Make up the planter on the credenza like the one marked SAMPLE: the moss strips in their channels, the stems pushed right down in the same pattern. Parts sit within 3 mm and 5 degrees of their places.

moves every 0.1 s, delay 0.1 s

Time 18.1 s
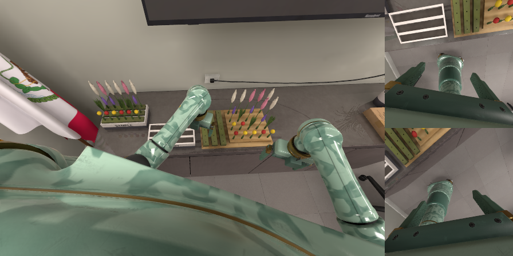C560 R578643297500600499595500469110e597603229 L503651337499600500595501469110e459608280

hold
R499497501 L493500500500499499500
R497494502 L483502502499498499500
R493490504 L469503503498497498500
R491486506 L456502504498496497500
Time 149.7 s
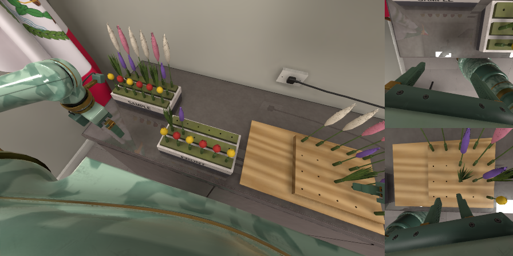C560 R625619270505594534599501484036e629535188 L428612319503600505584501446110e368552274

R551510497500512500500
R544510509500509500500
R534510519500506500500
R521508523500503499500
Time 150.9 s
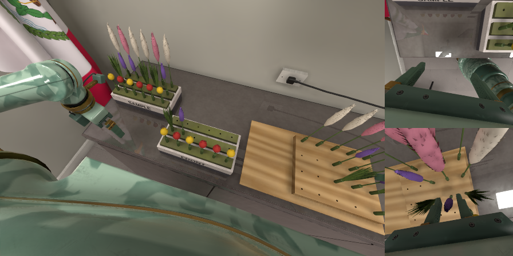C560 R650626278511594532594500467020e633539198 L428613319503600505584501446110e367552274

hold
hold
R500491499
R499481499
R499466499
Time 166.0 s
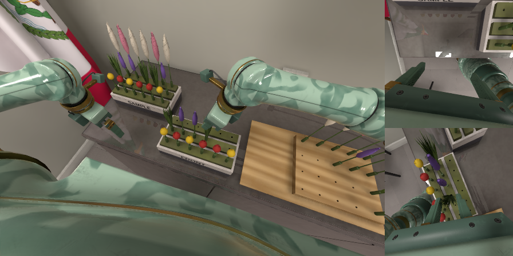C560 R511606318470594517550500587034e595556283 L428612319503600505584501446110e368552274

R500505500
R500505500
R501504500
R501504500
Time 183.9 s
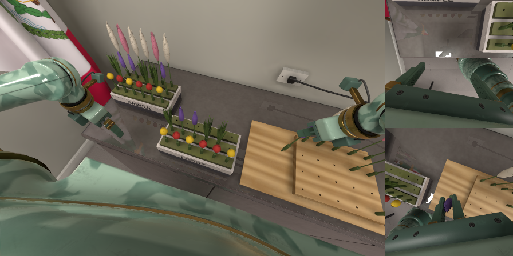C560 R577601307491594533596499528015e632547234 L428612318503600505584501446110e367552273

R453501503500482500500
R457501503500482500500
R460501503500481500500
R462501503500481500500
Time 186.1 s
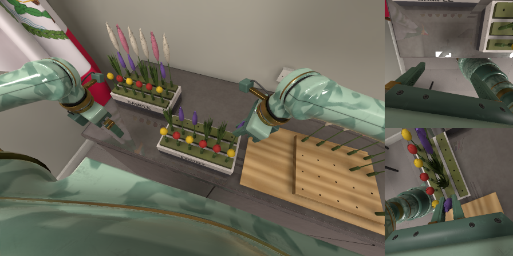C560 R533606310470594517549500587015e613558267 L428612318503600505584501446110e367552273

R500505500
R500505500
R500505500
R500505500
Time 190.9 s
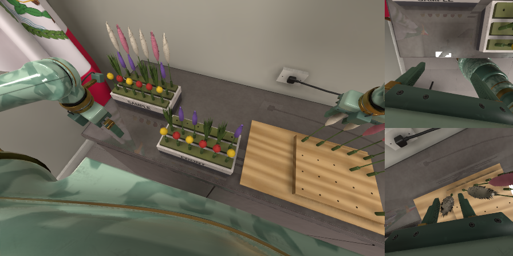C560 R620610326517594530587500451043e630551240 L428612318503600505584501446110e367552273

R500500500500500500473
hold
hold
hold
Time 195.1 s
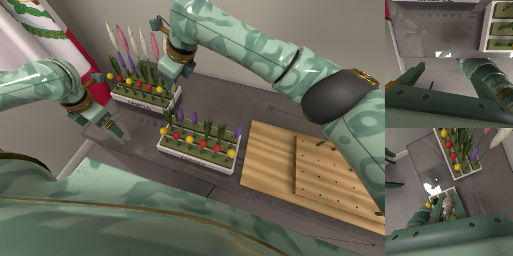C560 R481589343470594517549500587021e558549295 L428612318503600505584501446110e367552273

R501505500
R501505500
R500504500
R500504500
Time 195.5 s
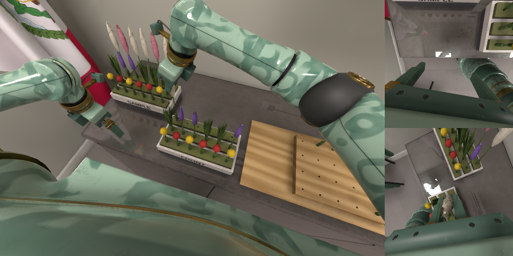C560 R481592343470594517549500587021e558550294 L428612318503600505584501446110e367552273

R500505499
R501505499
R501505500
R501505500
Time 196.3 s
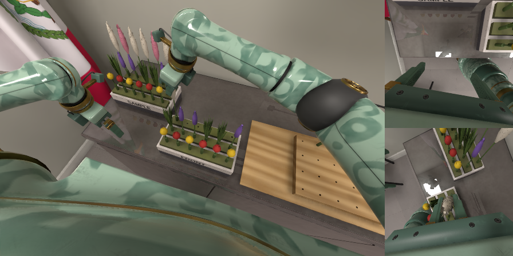C560 R481596343470594517549500587021e558553294 L428612318503600505584501446110e367552273

R500500500
hold
hold
hold
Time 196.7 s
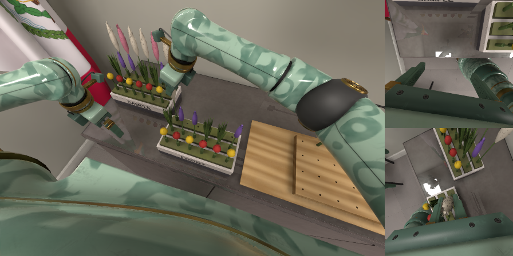C560 R481596343470594517549500587021e558553294 L428612318503600505584501446110e367552273

R500500500500500500525
hold
R500499499
hold
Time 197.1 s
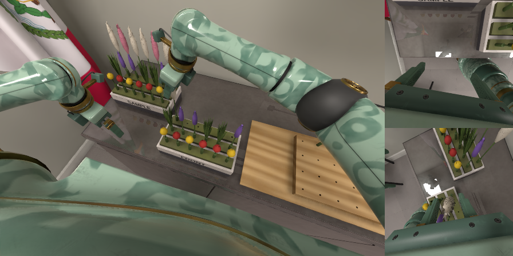C560 R481596343470594517549500587046e558553294 L428612318503600505584501446110e367552273

hold
R506500497
R515500493
R528501487500502500500
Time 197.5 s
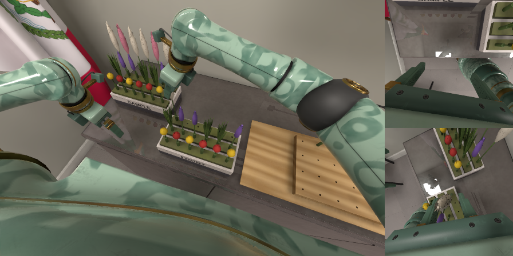C560 R482596342470594517549500587046e559553294 L428612318503600505584501446110e368552273

R541501482500503500500
R549500480500505500500
R552500480499508500500
R553500481499511500500
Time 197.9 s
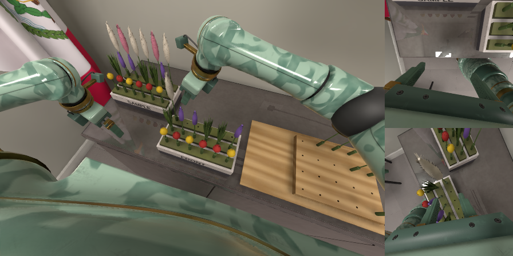C560 R498596336471594519553499585046e577555291 L428612318503600505584500446110e367552273

R554500482499513500500
R554500484499514500500
R554500485499515499500
R555501486500515499500e540499468
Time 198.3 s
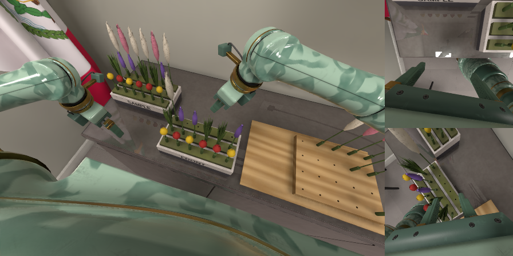C560 R522596328474594524568500573046e599554281 L428612318503600505584500446110e367552273

R555502486500515500500e537501465
R555502486499515500500e535498463
R556502486499516500500
R556501486500516500500
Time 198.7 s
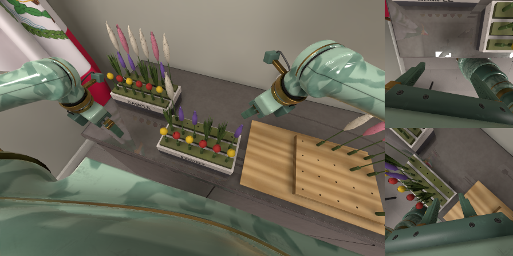C560 R546597322481594529583500556046e616553266 L428612318503600505584500446110e367552273

R555501486500516500500
R555501485499517499500
R554500485499517499500
R555499484500517500500
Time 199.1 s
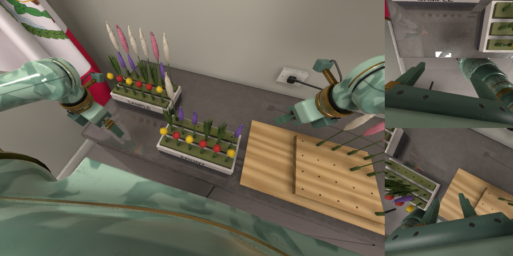C560 R570597316488594532594500533046e628551247 L428612318503600505584500446110e367552273

R554498484500517500500
R554498484500518500500
R555497484500519500500
R556497484500519500500
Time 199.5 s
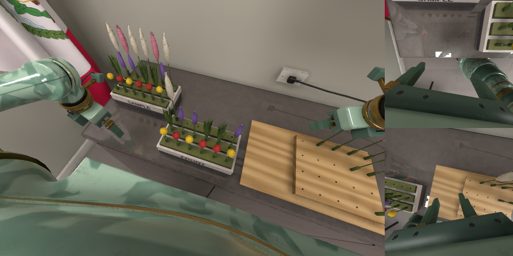C560 R595597309497594534600501507046e634546228 L428612318503600505584500446110e367552273

R555498485500518500500
R555500488500516499500
R555503492499515499500
R554509500499512500500
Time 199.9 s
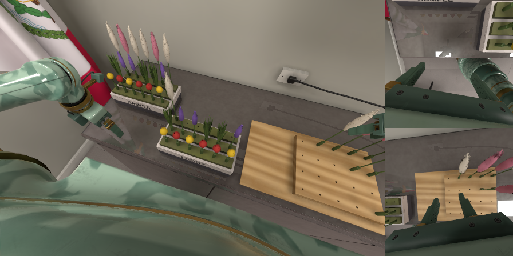C560 R619596303506594534598500480046e635542214 L428612318503600505584501446110e367552273

R551514509500508500500
R543520519500505499500
R533524528
R521522528
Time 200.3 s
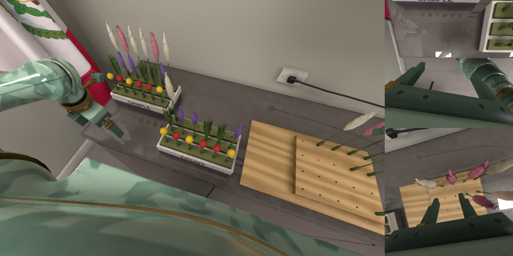C560 R641602306511594532594500466046e635544217 L428612318503600506584501446110e367552273

R510516522
R504509514
hold
hold
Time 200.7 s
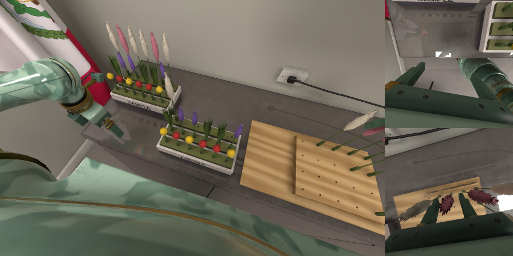C560 R648610315511594531594500466046e633549227 L428612318503600505584501446110e367552273

hold
hold
hold
R499500500501500500470
hold
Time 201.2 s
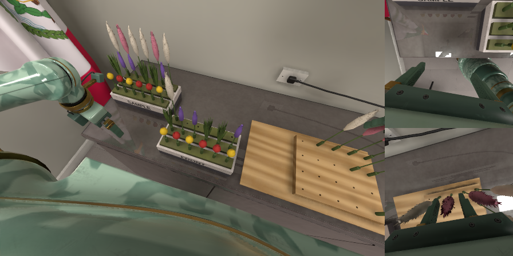C560 R648610316512594532594500466046e633549227 L428612318503600505584501446110e367552273

hold
hold
R500497500
R500489500
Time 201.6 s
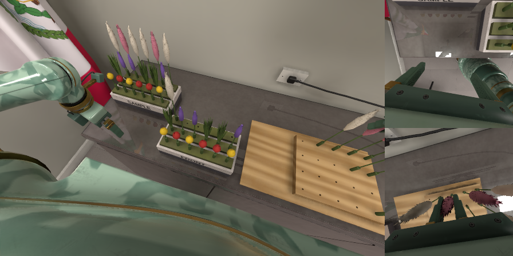C560 R648610316512594533594500466021e633549226 L428612318503600505584501446110e367552273

R500479499
R498468499
R494460498500498500500
R482461497499496500500
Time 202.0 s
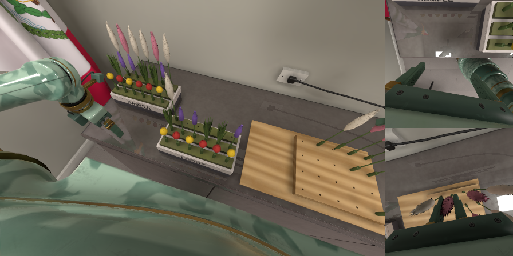C560 R647601316512594533594500466021e634546226 L428612318503600505584501446110e367552273

R468466496499494500500
R457475497500492500500e501489498
R450482498500491501500
R446490502499490501500
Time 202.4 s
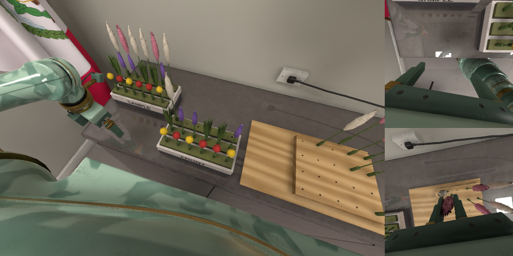C560 R635587315510594534597499474021e635542224 L428612318503600505584501446110e367552273

R444498506499489501500
R445503508500488501500
R445505510500487500500
R445505511500486500500
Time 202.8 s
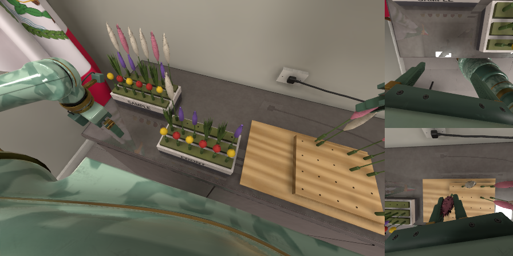C560 R611585316503594534600500490021e634542230 L428612318503600505584501446110e367552273

R446505511500485500500
R445504512500484500500
R445502512500483501500
R445501511500483501500
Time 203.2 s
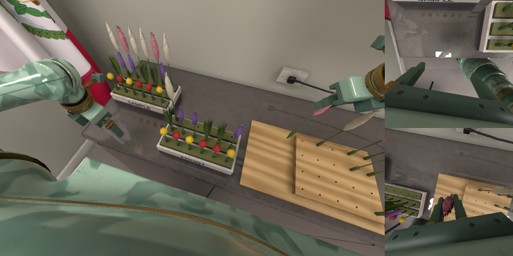C560 R587587322496594534599499513021e630545244 L428612319503600505584501446110e367552274

R446501510500483500500
R445500511500482500500
R446499511500481501500
R446499510500481500500
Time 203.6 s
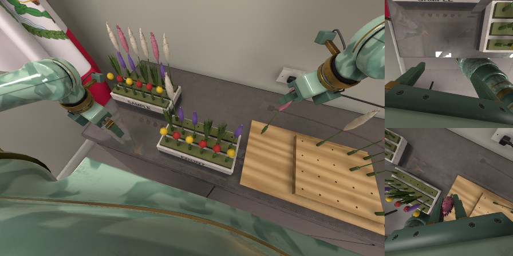C560 R563587326487594531592500539021e622547260 L428612319503600505584501446110e367552274

R446499510501482500500
R445499510501482501500
R446499509500482501500
R446500509500483500500
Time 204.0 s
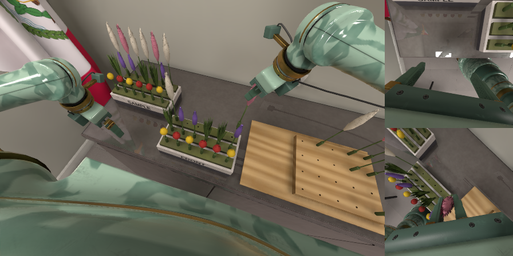C560 R539587331478594526578500563021e608548275 L428612318503600505584501446110e367552274

R446501509501485500500
R446501509501486500500
R447501509500487501500
R449502509500489501500
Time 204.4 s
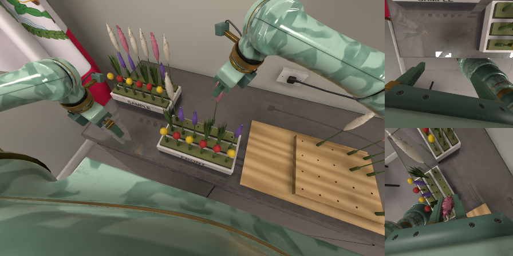C560 R515588335473594520560500580021e590549287 L428612318503600505584501446110e367552273

R454502509501493500500
R465501506501496500500
R479500504e480504504
R492500502
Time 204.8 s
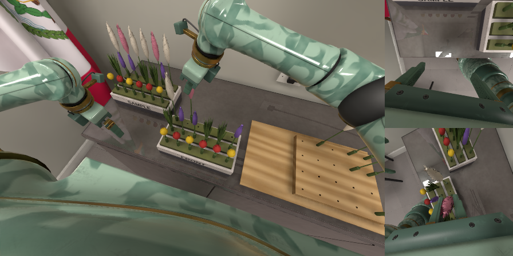C560 R495589338471594516549500587021e573549293 L428612318503600505584501446110e368552273

hold
hold
hold
R500500500
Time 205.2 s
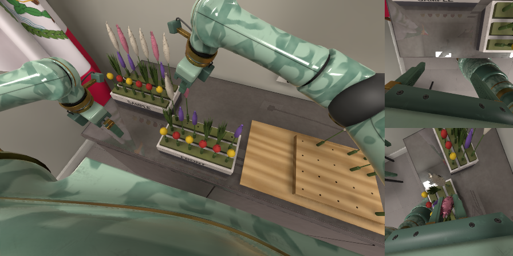C560 R492588339470594517549500587021e570550293 L428612318503600505584501446110e367552273

R499502500
R497503499
R498504499
R500505500
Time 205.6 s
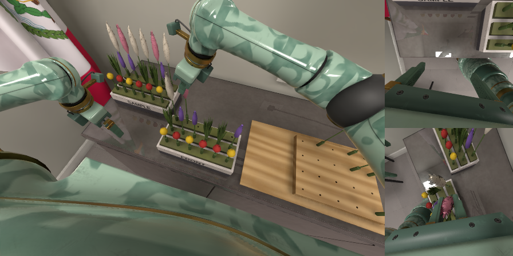C560 R492590339470594517549500587021e569550293 L428612318503600505584501446110e367552273

R500505500
R500505500
R501505500
R501504500
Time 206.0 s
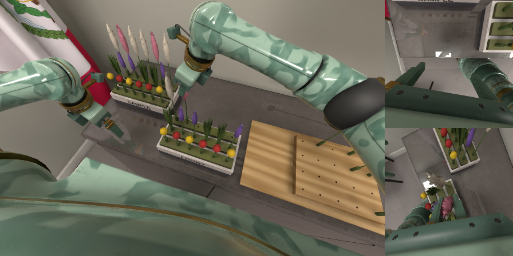C560 R491592339470594517549500587021e569552293 L428612318503600505584501446110e367552273

R501505500
R501505500
R502505500
R502505500
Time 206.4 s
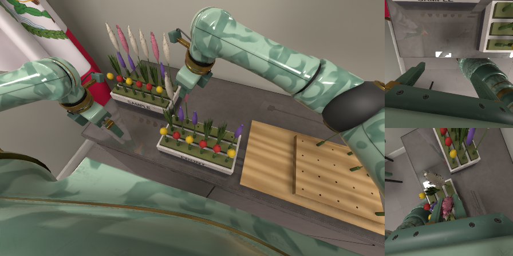C560 R492594339470594517549500587021e569553293 L428612318503600505584501446110e367552273

R501505500
R500504500
R500503499
R500500499
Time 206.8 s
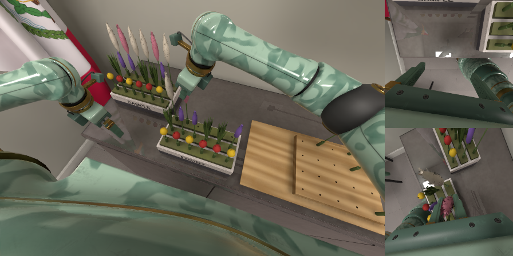C560 R492596339470594517549500587021e570554293 L428612318503600505584501446110e367552273

hold
hold
hold
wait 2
R500500500500500500525
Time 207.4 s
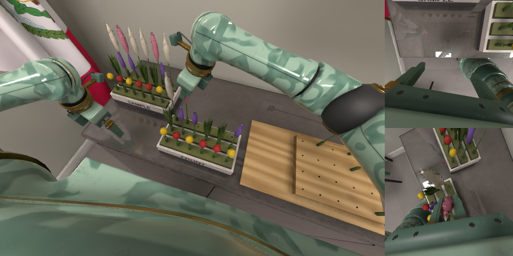C560 R492596339470594517549500587021e570554293 L428612318503600505584501446110e367552273

hold
hold
hold
R505499497
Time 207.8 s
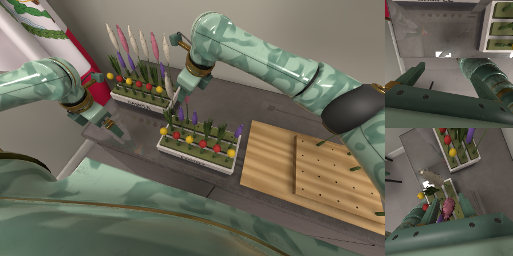C560 R492596339470594517549500587046e570554292 L428612318503600505584501446110e367552273

R514499493
R527500488500501500500
R540501483500503500500
R548502481500506500500
